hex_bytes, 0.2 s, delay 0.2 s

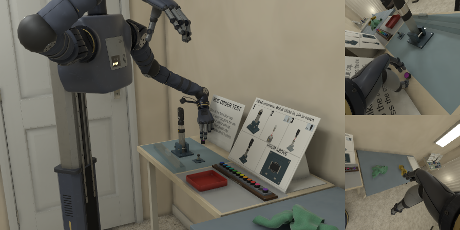R -18 101 1239, 0 100 0, 92 0 -39, 96, tips 15 -12 123, 21 106 124, 4 106 125, -13 107 122, -28 104 102. L 122 667 2111, 0 100 0, -7 0 100, 31, tips 15 -24 124, 23 -70 125, 7 -70 125, -10 -40 66, -22 -39 60. Base. Camera 705, -1 25 97, 100 4 0

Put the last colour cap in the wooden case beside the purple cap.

8008008008008008000008008008008008008008008008008008008008008008008057FD83F800800800E3680D7417D47F38567F37F38567E68007F47E57FB8017EA800800800
